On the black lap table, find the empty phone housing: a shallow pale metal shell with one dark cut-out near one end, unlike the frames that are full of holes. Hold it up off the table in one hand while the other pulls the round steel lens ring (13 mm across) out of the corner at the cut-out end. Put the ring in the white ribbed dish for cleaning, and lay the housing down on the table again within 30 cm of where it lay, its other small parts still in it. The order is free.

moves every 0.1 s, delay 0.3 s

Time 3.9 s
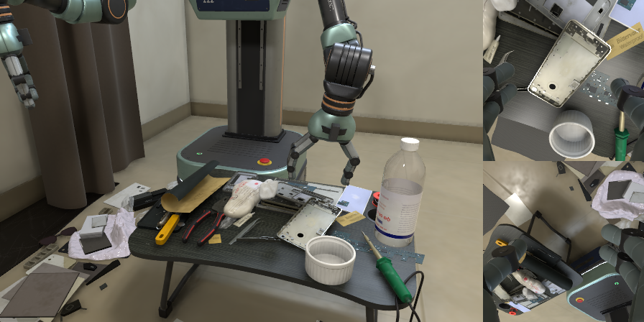C522 R388543445509599506455498589073t500454646i512545647m488545647e413497514 L541583430491598516597513479095t500557646i512445647m488445647e565533497

R501492497504505512500 L503506499500518498500
R501494497503505510500 L503505499500515499500
R501494498502504507500 L502503499500511499500
R501496500501502504500 L501501500500506499500
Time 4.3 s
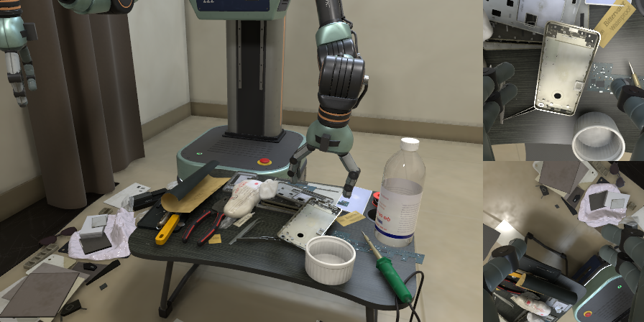C522 R388539443491599514466484593073t500454646i512545647m488545647e419491510 L542587429498598519585511449095t500557646i512445647m488445647e561532495

hold
hold
hold
hold
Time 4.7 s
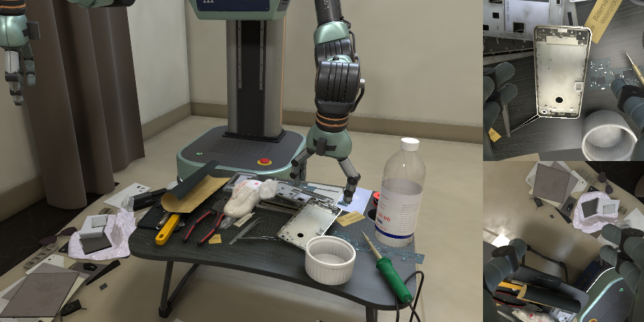C522 R388538442485597517471480593073t500454646i512545647m488545647e420488509 L543588428501598520580511441095t500557646i512445647m488445647e560532495

hold
R500499503 L500498501
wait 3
L500508504
L499518508499500501500
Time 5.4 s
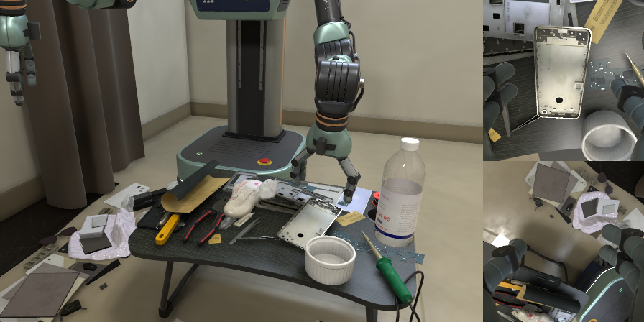C522 R388538443485597517471480593073t500454646i512545647m488545647e420489509 L543588429501598520580511441095t500557646i512445647m488445647e560532495

L499525510
L499525508
L499524507
L500521505
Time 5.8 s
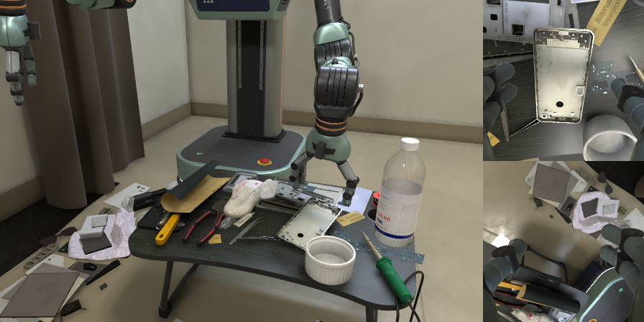C522 R388538443485597517471480593073t500454646i512545647m488545647e420489509 L543594431501598519580511441095t500557646i512445647m488445647e560534497

L500517504
L500513503
L500506502
hold
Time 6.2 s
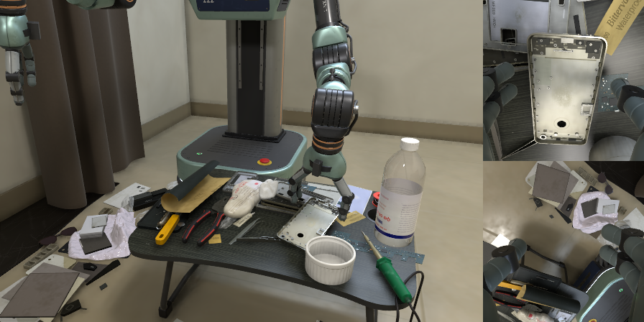C522 R388538443485597517471480593073t500454646i512545647m488545647e420489509 L543603433501598519580511441095t500557646i512445647m488445647e559535499

L500499501
hold
hold
hold
Lt500489500i500508500m500508500
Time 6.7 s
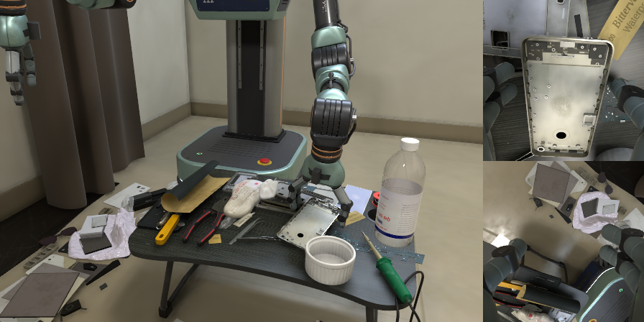C522 R388538443485597517471480593073t500454646i512545647m488545647e420489509 L543606433501598519580511441095t500557646i512445647m488445647e559535499

Lt500486500i500512500m500512500
Lt500487500i500512500m500512500
Lt500501500i500501500m500501500
Lt500496500i500503500m500503500
Lt500489499i500508500m500507500
Lt500484499i500510500m500510500
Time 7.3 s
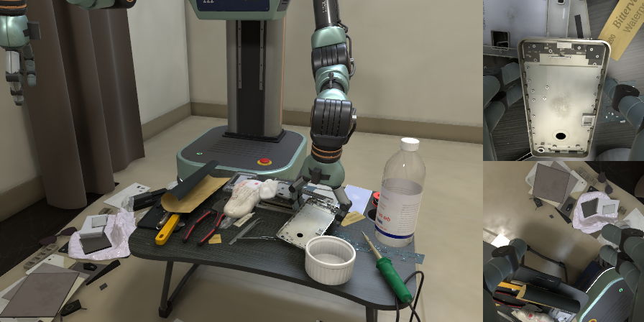C522 R388538443485597517471480593073t500454646i512545647m488545647e420489509 L543606433501598519580511441078t500548646i512453647m488453647e559535499

Lt500483498i500514499m500514499
Lt500483498i500515499
Lt500483498m500515499
hold
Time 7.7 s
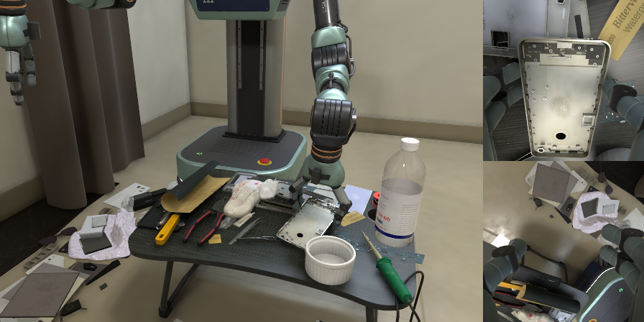C522 R388538443485597517471480593073t500454646i512545647m488545647e420489509 L543606433501598519580511441076t500546645i512453646m488454646e559535499

hold
L500497500
L500496500
L500494500
L500492501
L500490501
L500490501
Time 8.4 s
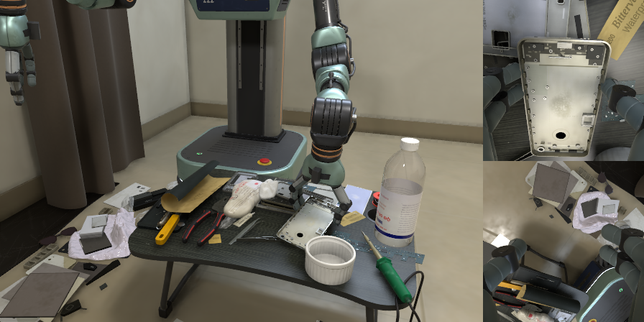C522 R388538443485597517471480593073t500454646i512545647m488545647e420489509 L543605433501598519580511441076t500546645i512453646m488454646e559535499

L500489500
L500490500
L500493501
L500497501
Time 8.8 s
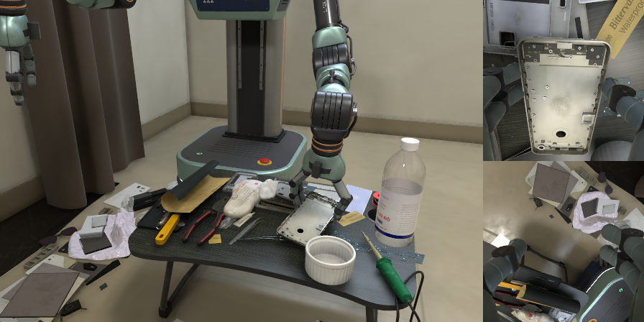C522 R388538443485597517471480593073t500454646i512545647m488545647e420489509 L543601433501598519580511441076t500546645i512453646m488454646e560535500

hold
hold
L499486498
L497474495499501500500
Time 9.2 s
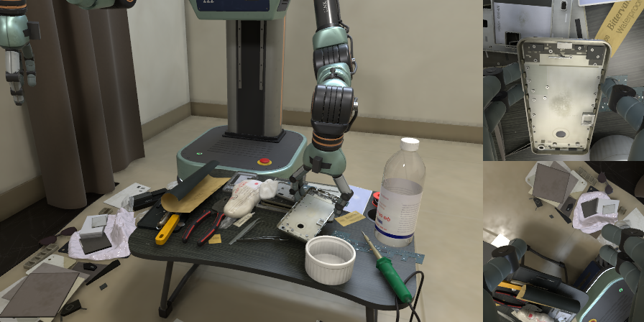C522 R388538443485597517471480593073t500454646i512545647m488545647e420489509 L543600433501598519580511441076t500546645i512453646m488454646e560535500

L487467490495504501500
L476470487491507502500
L462474484487511503500
L453478484486515503500
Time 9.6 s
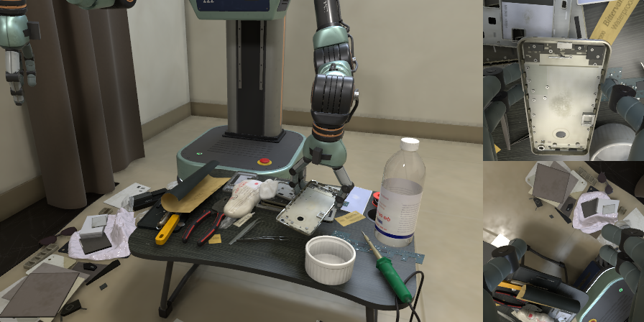C522 R388538443485597517471480593073t500454646i512545647m488545647e420489509 L539590430500599515578509437076t500546645i512453646m488454646e560535499

L448480486488517503500
L447480487491518502500
L448481489495519502500
L447480490498520501500
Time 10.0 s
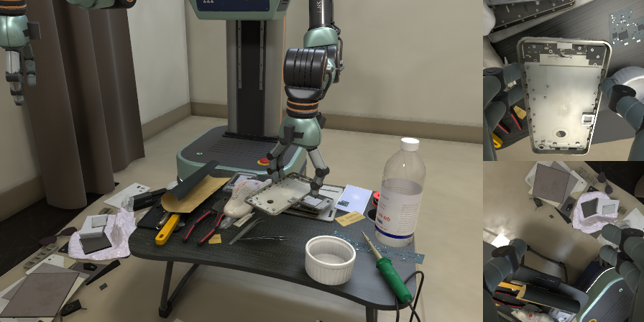C522 R388538443485597517471480593073t500454646i512545647m488545647e420489509 L520582424497600498562500422076t500546645i512453646m488454646e549536500

L446480492501521500500
L447480494502521500500
L447479496503522500500
L449478497502522499500
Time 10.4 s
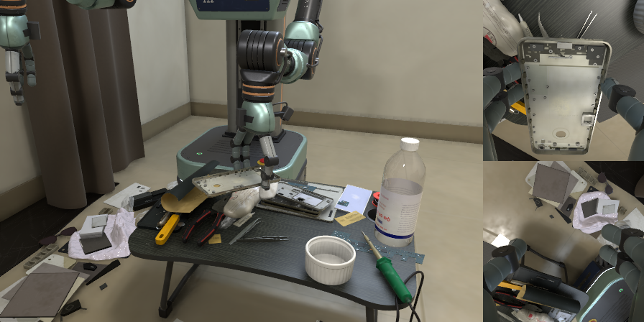C522 R388538443485597517471480593073t500454646i512545647m488545647e420489509 L498574420495600497537499407076t500546645i512453646m488454646e532529495

L451478498501521499500
L454479499500520499500
L458480500500518499500
L463481500498517499500
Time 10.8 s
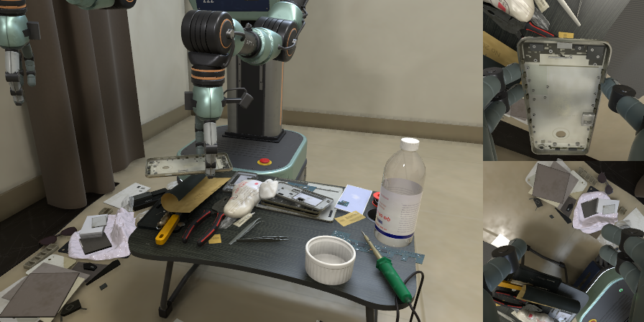C522 R388538443485597517471480593073t500454646i512545647m488545647e420489509 L476566419497600502507502400076t500546645i512453646m488454646e518514488

L470483500497514500500
L476486500497511500500
L480488500497509501500
L486491500497507501500
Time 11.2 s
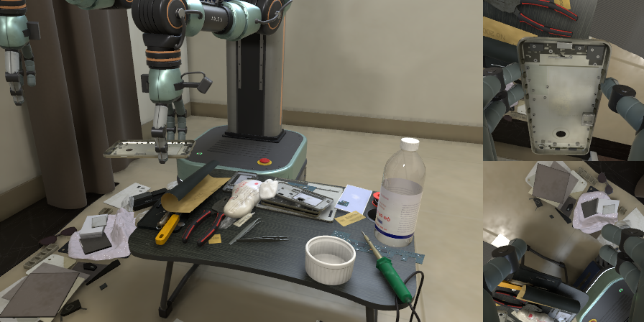C522 R388538443485597517471480593073t500454646i512545647m488545647e420489509 L463559418499600500486500401076t500546645i512453646m488454646e509499484

L492495501
hold
L501498501
hold
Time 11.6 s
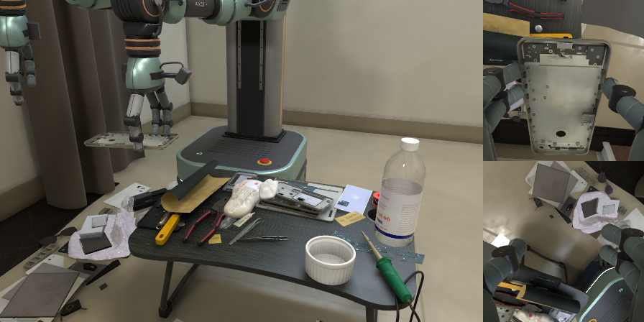C522 R388538443485597517471480593073t500454646i512545647m488545647e420489509 L456556418498600497476497403076t500546645i512453646m488454646e506492483

hold
hold
hold
L502499502
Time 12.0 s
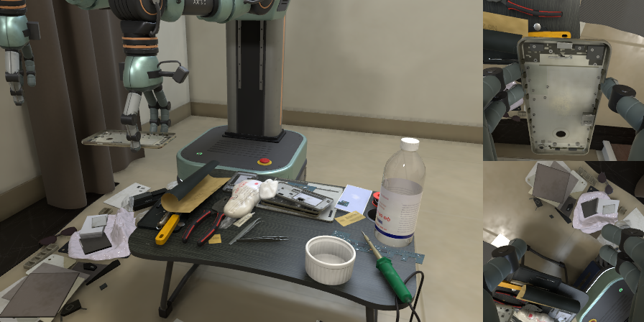C522 R388538443485597517471480593073t500454646i512545647m488545647e420489509 L456556418498600497476497403076t500546645i512453646m488454646e506491483

L503499502
hold
hold
hold
R513500499501500500500 L501498502500501500500
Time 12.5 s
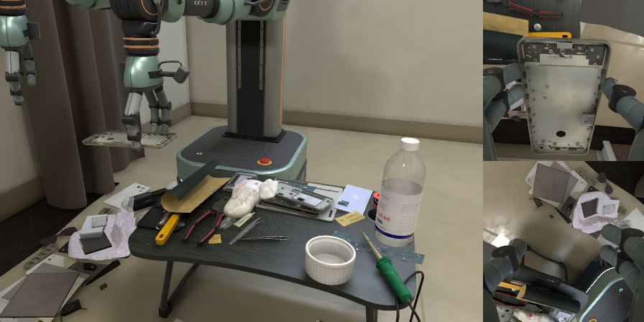C522 R388538443485597517471480593073t500454646i512545647m488545647e420489509 L457556418498600497476497403076t500546645i512453646m488454646e506493483

R526502497502499499500 L500498502
R538504496502499498500
R542505496502499498500
R546505496502499498500
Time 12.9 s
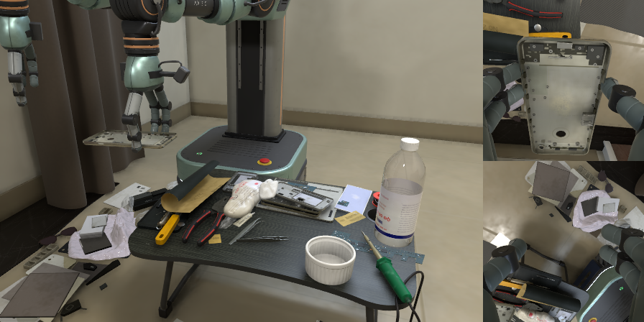C522 R393539442486597518470479593073t500454646i512545647m488545647e423488508 L456556418498600497475497403076t500546645i512453646m488454646e506492483

R547505497502498499500
R544507499502498499500
R537509501502498498500
R530511502502497497500
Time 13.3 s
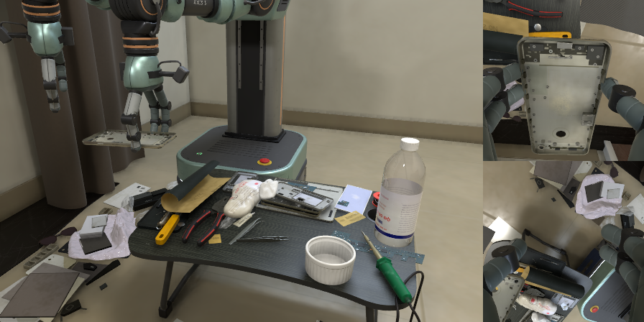C522 R413542439487597521467476591073t500454646i512545647m488545647e432488506 L456556418498600497475497403076t500546645i512453646m488454646e506492483

R523513503501497498500
R518512503500497498500
R514510503
R508504503500499499500
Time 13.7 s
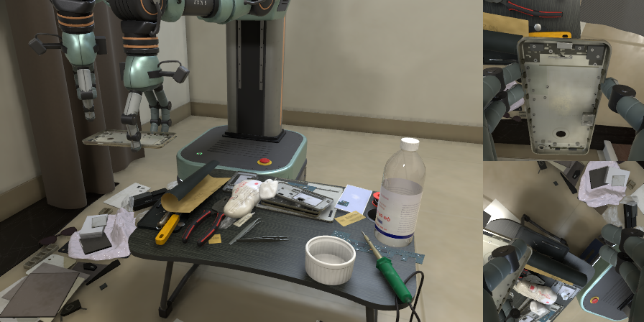C522 R424546439489597523464475590073t500454646i512545647m488545647e438488505 L456556418498600497475497403076t500546645i512453646m488454646e506492483

hold
hold
hold
hold
